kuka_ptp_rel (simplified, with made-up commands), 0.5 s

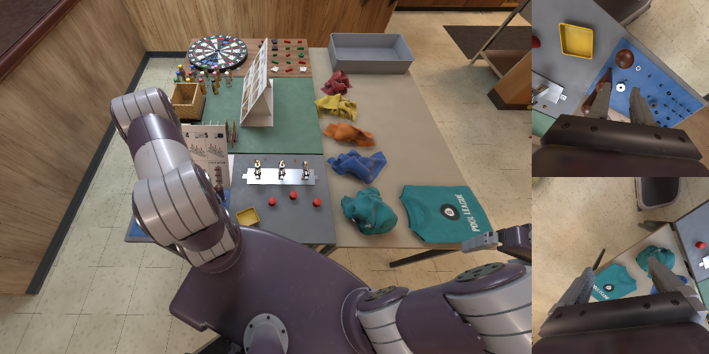R joints 43 23 -1 117 0 41 -43, 322 -433 360, 0 0 -100, 0 100 0, 94. L joints 53 -1 75 103 7 3 -10, 189 356 163, 1 0 -100, -76 65 -1, 35. Torso joints 917. Base. Head 25 60. Camera 0 27 920, 45 21 -87, 42 -91 0

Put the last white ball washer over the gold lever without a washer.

R: PTP_REL {A1 0.08, A2 1.43, A3 -2.77, A4 1.52, A5 0.03, A6 -0.19, A7 -0.11}
L: PTP_REL {A1 11.45, A2 10.03, A3 16.71, A4 -23.63, A5 -3.08, A6 -3.05, A7 3.36}
